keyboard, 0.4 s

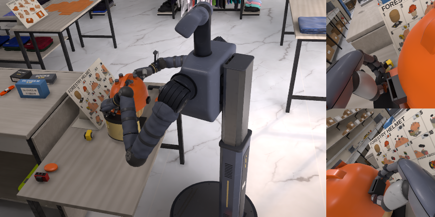R -244 939 1623, -26 18 -95, -96 -1 26, 29, tips 15 24 124, 24 68 125, 8 68 125, -10 43 56, -22 42 51. L -365 966 1347, -9 96 26, 97 14 -19, 19, tips 14 -32 123, 23 -67 125, 6 -65 124, -10 -40 62, -21 -39 56. Base. Camera 1163, -5 58 81, 100 9 0

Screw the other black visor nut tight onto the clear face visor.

R> x15 L> f1 e33 x15 thumb 0 -4 0 index 0 3 0 middle -1 3 0 ring 0 0 -3 little 0 0 -2
